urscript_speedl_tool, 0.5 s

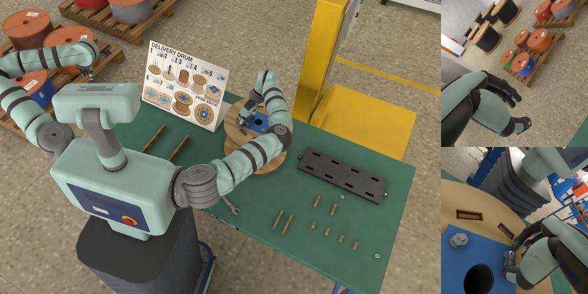R 89 1094 879, 0 100 0, -83 0 -56, 3, tips 15 28 90, 17 49 92, 6 38 53. L -528 941 1005, 0 100 0, 73 0 -68, 27, tips 13 -20 104, 18 -59 105, 3 -59 105. Base. Camera 1289, -1 82 57, 100 1 0

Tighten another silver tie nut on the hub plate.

speedl(in_tool([0.001, 0.002, 0.003, 0.00, 0.00, -0.26]), a=5) # right
rq_move(231) # right
set_thumb([-0.002, -0.018, 0.003]) # right
set_index([-0.002, 0.020, 0.007]) # right
set_middle([0.000, 0.000, 0.000]) # right
speedl(in_tool([0.000, 0.000, 0.000, 0.00, 0.00, 0.00]), a=5) # left
rq_move(171) # left
set_thumb([0.000, 0.000, 0.000]) # left
set_index([0.000, 0.000, 0.000]) # left
set_middle([0.000, 0.000, 0.000]) # left
set_base([0.000, 0.000, 0.000])
